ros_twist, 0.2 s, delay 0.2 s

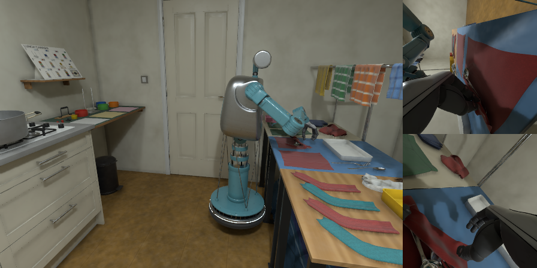R 480 -41 839, 0 0 -100, 96 29 0, 44, tips 15 17 124, 21 76 125, 4 77 125. L 397 82 815, 69 0 -73, -3 100 -3, 0, tips 14 -39 125, 23 -48 125, 5 -49 125. Base. Camera 2 -1649 1322, -18 94 -29, 98 18 0

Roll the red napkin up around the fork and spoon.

right_twist: {linear: {x: 0.013, y: -0.006, z: 0.005}, angular: {x: 0.00, y: 0.00, z: -0.12}}
right_gripper: {position: 0.044}
right_thumb: {thumb_x: 0.000, thumb_y: 0.000, thumb_z: 0.000}
right_index: {index_x: 0.000, index_y: 0.000, index_z: 0.000}
right_middle: {middle_x: 0.000, middle_y: 0.000, middle_z: 0.000}
left_twist: {linear: {x: 0.040, y: -0.010, z: 0.039}, angular: {x: 0.02, y: 0.29, z: 0.04}}
left_gripper: {position: 0.000}
left_thumb: {thumb_x: 0.000, thumb_y: 0.000, thumb_z: 0.000}
left_index: {index_x: 0.000, index_y: 0.000, index_z: 0.000}
left_middle: {middle_x: 0.000, middle_y: 0.000, middle_z: 0.000}
cmd_vel: {linear: {x: 0.000, y: 0.000}, angular: {z: 0.00}}
